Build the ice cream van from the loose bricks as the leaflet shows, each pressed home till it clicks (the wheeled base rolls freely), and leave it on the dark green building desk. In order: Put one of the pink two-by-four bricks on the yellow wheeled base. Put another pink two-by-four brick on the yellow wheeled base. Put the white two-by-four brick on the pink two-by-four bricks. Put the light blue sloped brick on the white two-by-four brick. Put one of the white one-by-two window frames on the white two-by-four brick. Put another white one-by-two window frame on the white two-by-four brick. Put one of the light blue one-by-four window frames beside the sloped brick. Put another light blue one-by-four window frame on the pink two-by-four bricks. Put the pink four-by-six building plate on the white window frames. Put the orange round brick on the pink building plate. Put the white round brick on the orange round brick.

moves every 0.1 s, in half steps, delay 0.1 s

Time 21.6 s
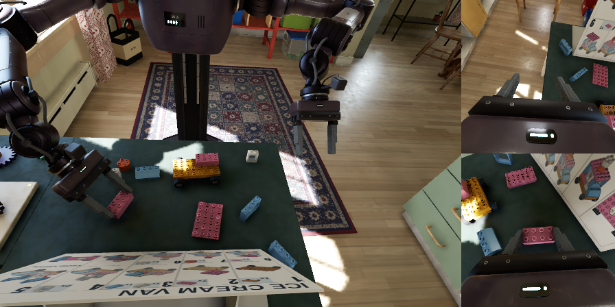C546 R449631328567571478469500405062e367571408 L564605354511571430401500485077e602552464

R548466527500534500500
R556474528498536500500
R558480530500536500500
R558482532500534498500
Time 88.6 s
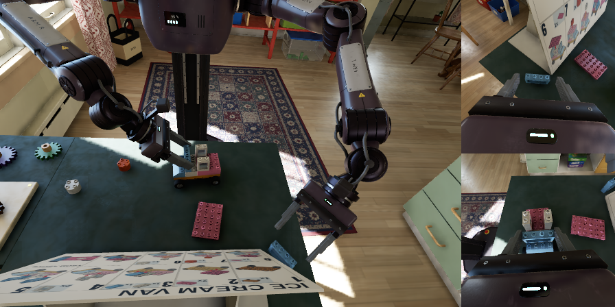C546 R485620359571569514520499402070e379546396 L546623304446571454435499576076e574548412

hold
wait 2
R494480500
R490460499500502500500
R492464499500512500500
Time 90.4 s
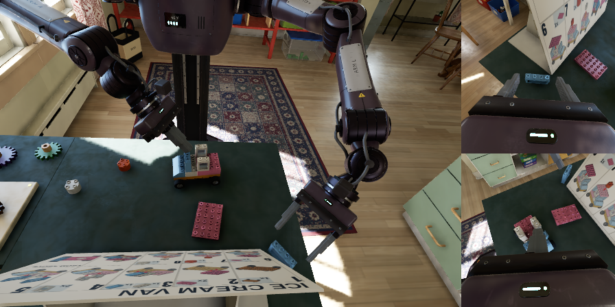C546 R485611356567571479469500405000e371545401 L546623304446571455435499576076e574549412

hold
hold
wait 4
L494514498498498500500
L487528493496498500500
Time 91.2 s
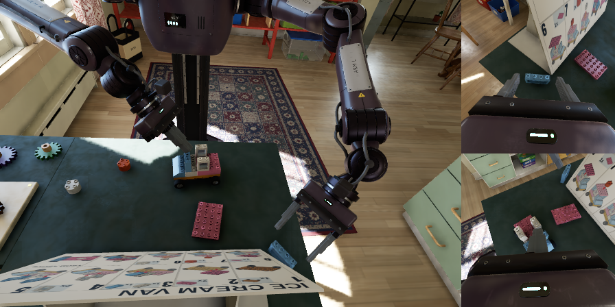C546 R485611356567571478469500405000e371545401 L546623304446571454435500576076e574549412

L483538491
L483538489
L487530493
L492520497498500500460
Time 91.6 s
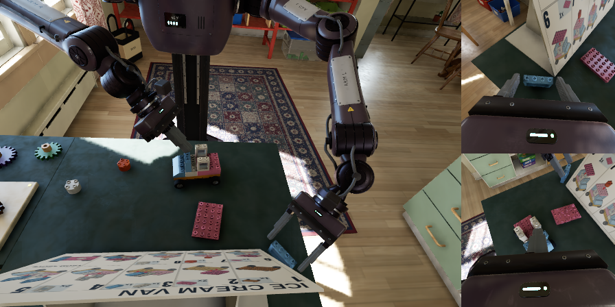C546 R485611356567571478469500405000e371545401 L543631302446570453435500576076e571554410

L496510498498500500460
L496504502500500500460
L498500502
L500500502500500500460
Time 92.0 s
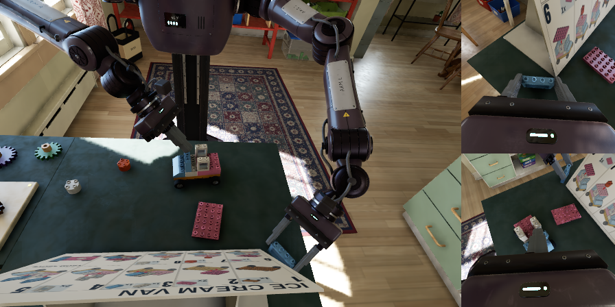C546 R485611356567571478469500405000e371545401 L542633301446570453435501576063e569556409

L498500502500500500490
L498500502500500500490
L498500502500500500490
hold
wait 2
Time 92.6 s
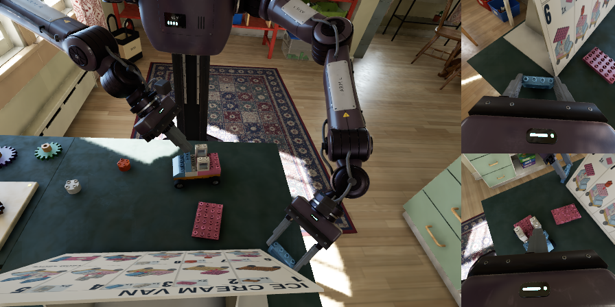C546 R485611356567571478469500405000e371545401 L542633301446570453435500576063e569556409

hold
L496478506500502500500
L491456515500504500500
L475448540500510500500e529448520
L459454567500518500500e538446531
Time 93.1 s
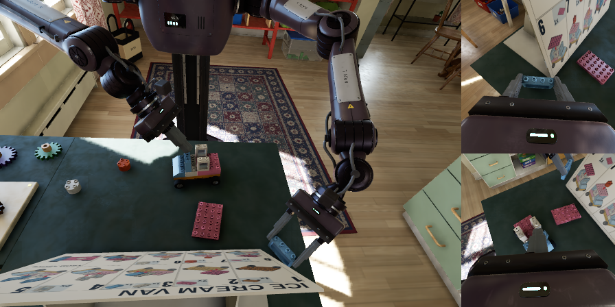C546 R485611356567571478469500405000e371545401 L540627303445570454436500577063e571553410

L447460582500520500500e541450537
L442470588500520500500
L440476590500522500500
L440480590500522500500
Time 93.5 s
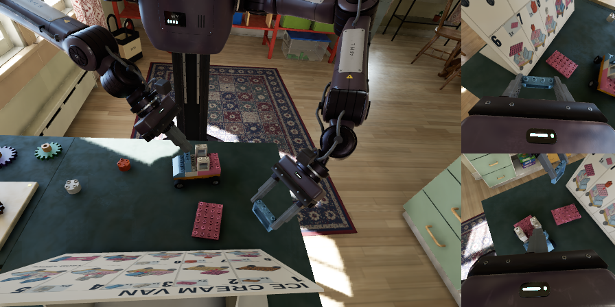C546 R485611356567571478469500405000e371544401 L529618321439569462448501586063e581542419

L440484590502520500500
L438488592502520500500
L438490594500522500500e520498529
L440490590500522502500
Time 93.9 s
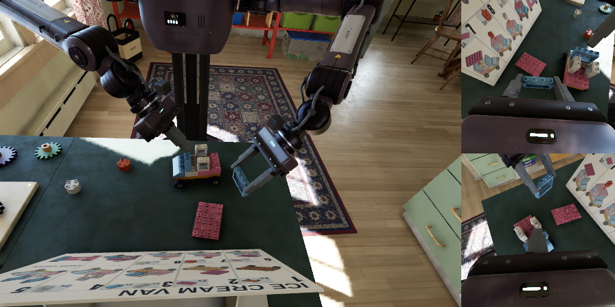C546 R485611356567571478469500405000e371544401 L515615341434570472462501593063e587538427

L444496586500520500500
L449500578500518500500
L460506561502514500500
L473510544502510500500
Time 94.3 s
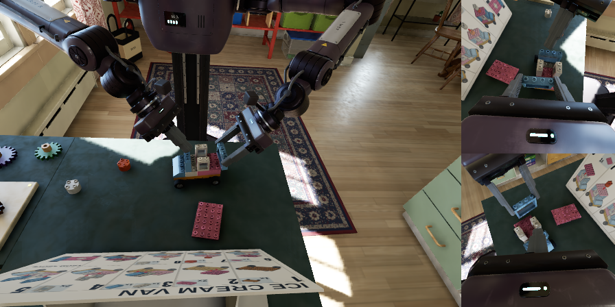C546 R485611356567571478469500405000e371544401 L504613359430569482476501597063e591539433

L486516523
L495518508
R500502502 L498512502
L500506502
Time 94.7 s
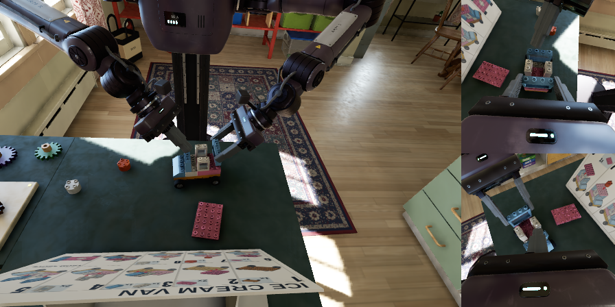C546 R485611356567571478469500405000e371544401 L501616363430570484479501598063e591540432

hold
hold
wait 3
L498500498
hold
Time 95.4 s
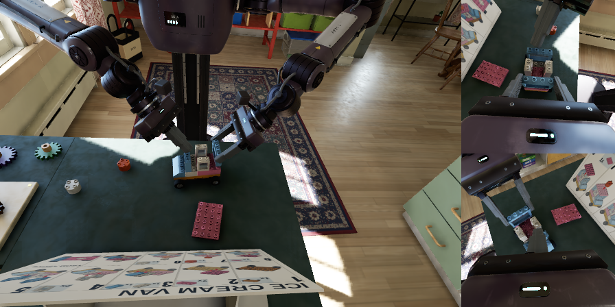C546 R485611356567571478469500405000e371544401 L501617363430570484479501598063e591540432

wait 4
L500502502
hold
hold
hold
R500506502 L500506502500502500500
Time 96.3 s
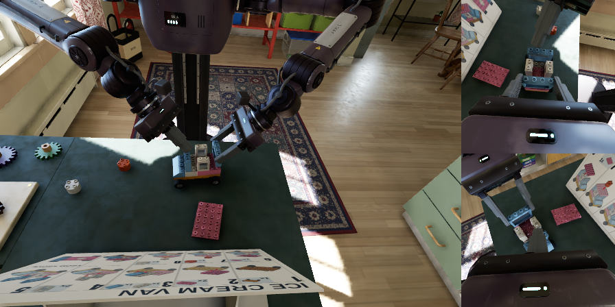C546 R485611356567571478469500405000e371544401 L501617362430570484479501598063e591540432

R500510504498502500500 L500510504
R500510504 L500510504498502500500
R500508502 L500506502
R500508500 L498504502500500500500
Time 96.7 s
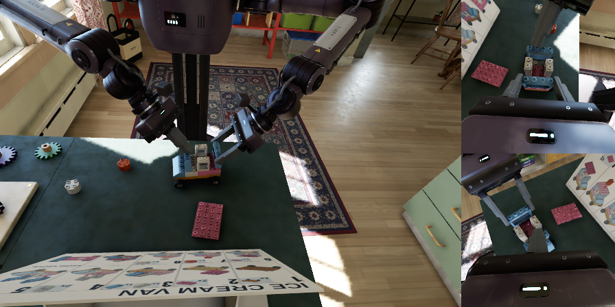C546 R485613357567571477468500405000e372545401 L501618363430569485480501598063e591540432

L498504502
R498504502
R498504502 L500504500
R498504502 L498506502
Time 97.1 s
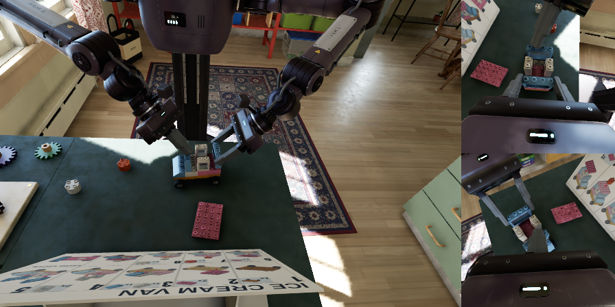C546 R485614357567571477468500405000e372546401 L501619363430569485480501598063e591541432

R498504500 L498506502
R500506502 L500510502
R500506502 L500516502
L500522502502500498500
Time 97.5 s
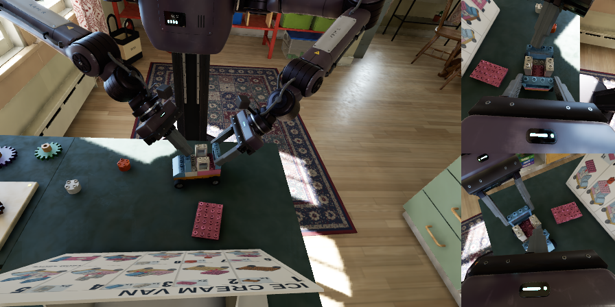C546 R485614357567571477468499405000e372546401 L501619363429569485480501598063e591541432

L500524502502500496500
L500522502
hold
R500504502 L502514502
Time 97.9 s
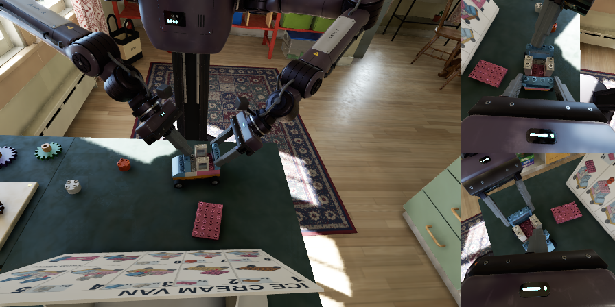C546 R485614357567570477468499405000e372546401 L501620363429569485480501598063e590541431

R500500502 L502508502500500498500
R500494502 L502504502
R500490502 L502502502500500500500
R500490502
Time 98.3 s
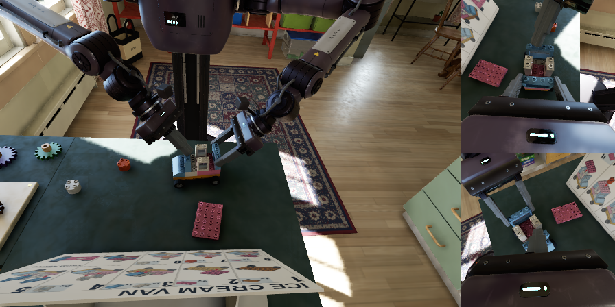C546 R485614357567571477468500405000e372546401 L501620363429569485481501598063e590541431

hold
hold
hold
L498502502500500500510
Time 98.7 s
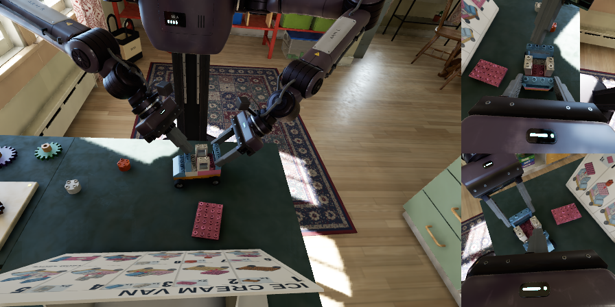C546 R485613357567571477468500405000e372545401 L501620363429569485481501598063e590541431

L498502502500500500508
hold
hold
hold
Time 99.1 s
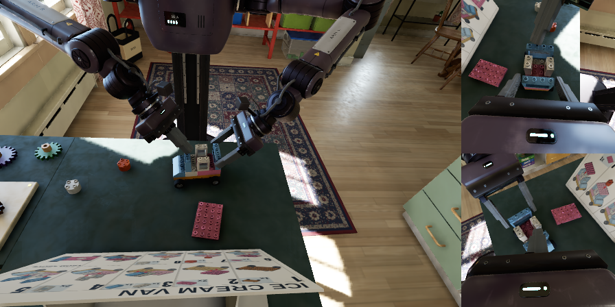C546 R485613357567571477468500405000e372545401 L501620363429569486481501598073e590541431

hold
hold
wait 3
R497484492 L506476504e505482510
R491466483500502500500 L510452503500496498500e507474520
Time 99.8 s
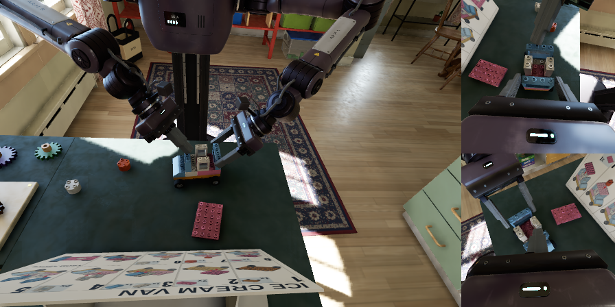C546 R485612356567571477468500405000e372545401 L501620363429569486481500598071e590541431

R465456482 L506450496500486494500e509476519
R435456486500502500500 L501464486501474492506e503482510
R414464506500504498500 L496474472503468490500
R406478529500504500500 L494484464505464488500
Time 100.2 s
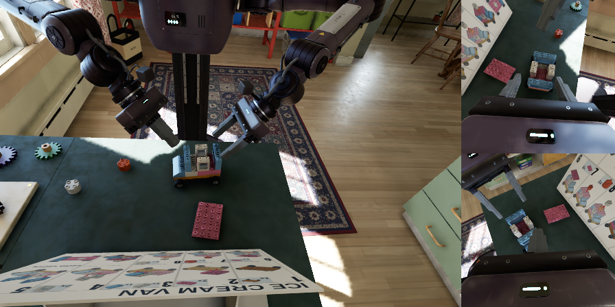C546 R476602353566571476466499406000e366541405 L503610360435572476467501594071e592537435

R405486543500504500500 L493492460505464488500
R407492549500504500500 L495500458505466490500
R412496554500504500500 L495506456507466489500
R414498560500504500500 L495510458507464489500
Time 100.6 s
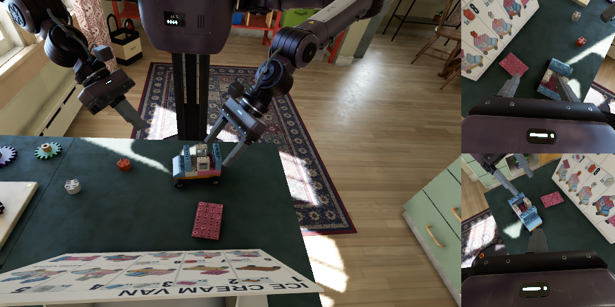C546 R454599362566570473463499407000e351543423 L502608351450579465443501582077e588534429

R414502564502504500500 L497514460507464489500
R418504566502504500500 L497516462507466491500
R422508567 L498520464509466491500
R425510571500502502500 L500522466510464493500e445484456
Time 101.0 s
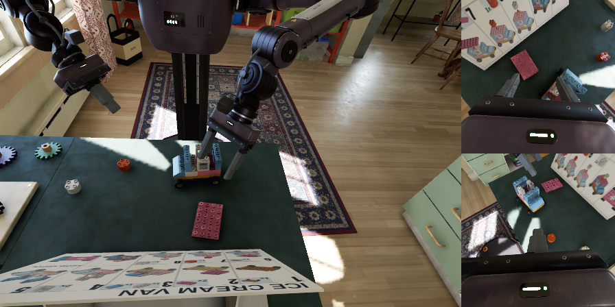C546 R436599376565570471459500409000e341548449 L501611342466585459423501564077e579532419

R433512571500504502500e502538616 L500524466510464493500e445490458
R444512566500504500500e513538605 L500524468510466493500
R460512555 L500528470512466495500
R471512542 L502530472512464495500
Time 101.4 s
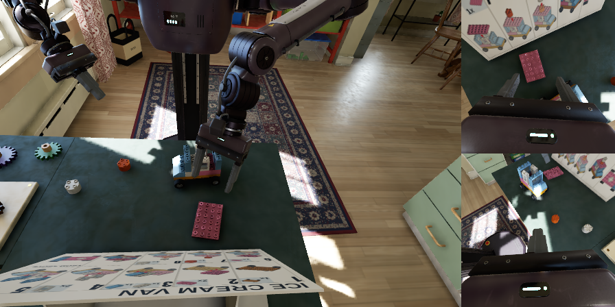C546 R421601390564570469457500410000e341556476 L500616334482589459409500541077e568531410

R482510529502500502500 L500532476510466495500
R491506519 L501532482508470497500
R497504512 L503526488508476497500
R498504506500500500500e502512502 L503520492506482500500
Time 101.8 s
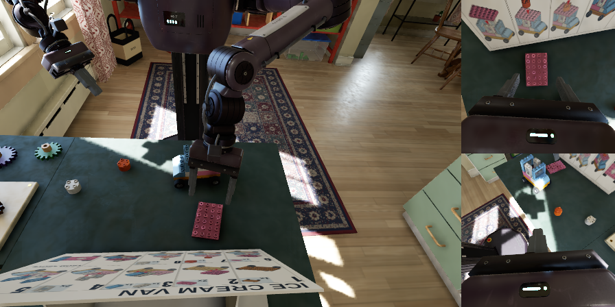C546 R418602396564571469456500410000e344558486 L500623329494593463401500517077e557534403

L502514498504488500500
L502508500502492500500
L502504500
L502504500
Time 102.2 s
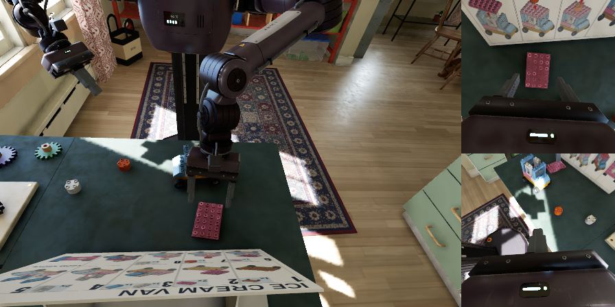C546 R417603396564571469456500410000e344560487 L500626328497594466400500508077e552536401

hold
hold
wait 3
L504502504
hold
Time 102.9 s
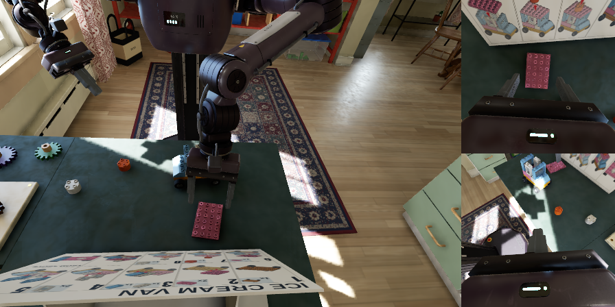C546 R417603396564571469456500410000e344560487 L500626327497594466400500509077e552537401

L504500502
hold
hold
L500518496
L499536488500498500500
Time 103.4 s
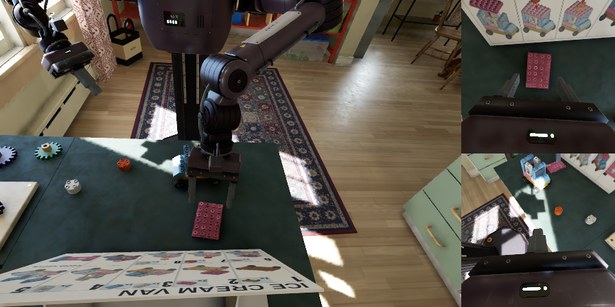C546 R417603396564571469456500410000e344560487 L501626328497594466400500509077e553537401

R502502502 L499546484
L499544484
L501536488
L501526492500500500460
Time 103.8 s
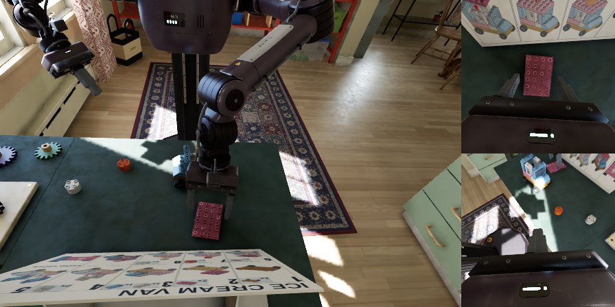C546 R417603396564571469456500410000e344560487 L500635324498594466400501508077e549542399

L502516496500500500460
L502508500500500500460
L500502500
L500502500498500500460
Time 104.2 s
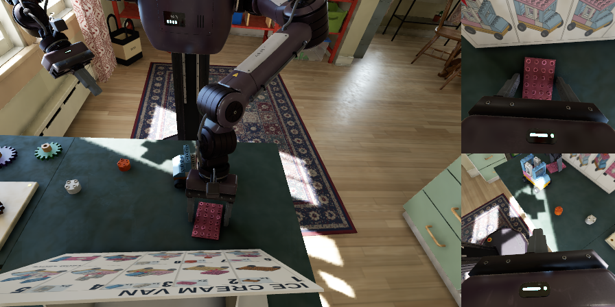C546 R417603396564571469456500410000e344560487 L500638323498594466400501508070e547545398

L502502502498500500490
L502502502500500500490
L502502502500500500490
hold
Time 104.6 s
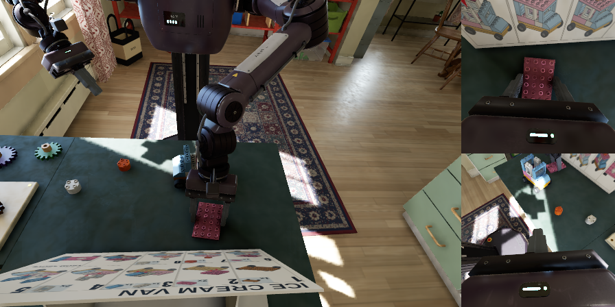C546 R417603396564571469456500410000e344560487 L500638322498594466400501508063e547545398

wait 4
L500484502500504500500
L500466504500510500500
L500454506500520500500
L499452512500528500500
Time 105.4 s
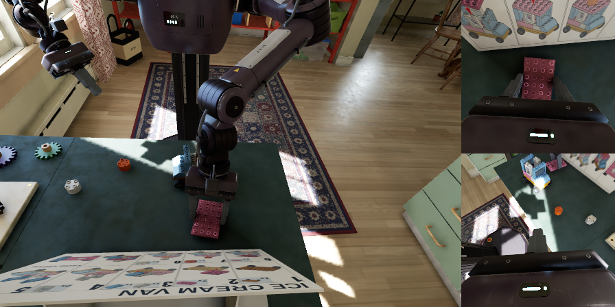C546 R417603396564571469456500410000e344560487 L500635323497594466401501511063e548542399

L497452518500534502500e523456514
L498452524500536502500
L498454530500536500500
L498458534500534500500
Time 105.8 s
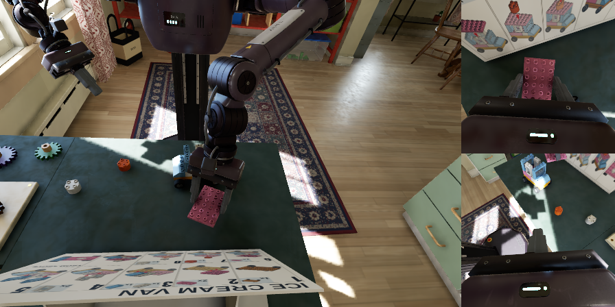C546 R417603396564571469456500410000e344560487 L500624326488594468406500535063e554534402

L499462538502534500500
L497464540502536500500
L497466542500536500500
L497470546500534502500
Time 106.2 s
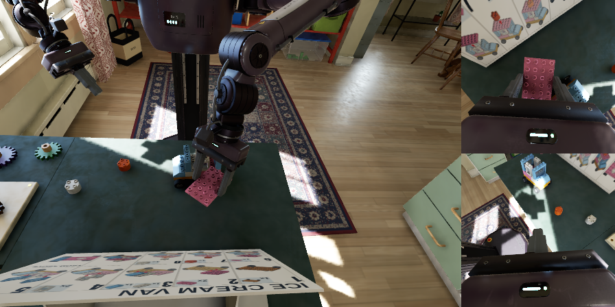C546 R417603396564571469456500410000e344560487 L499615334480594472419501559063e560528407

L499474550500534502500
L499476550502536500500
L498478552502536500500
L498484554500534500500
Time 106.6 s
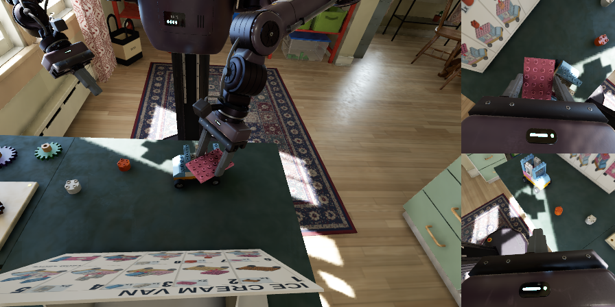C546 R417602396564571469456500410000e344560487 L498608344473594479439500579063e567524412

L498492556500534500500
L500500556500534500500
L501512548500532500500
L501524538502530500500
